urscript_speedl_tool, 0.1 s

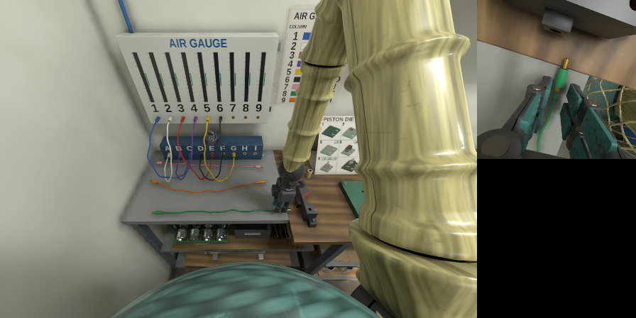R 179 659 387, 0 100 -1, 2 -1 -100, 24. Base. Camera 1563, 0 70 72, 100 0 0

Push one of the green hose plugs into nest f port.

speedl(in_tool([-0.001, 0.001, 0.069, -0.03, 0.00, -0.03]), a=5)
rq_move(201)
set_base([0.000, 0.000, 0.00])
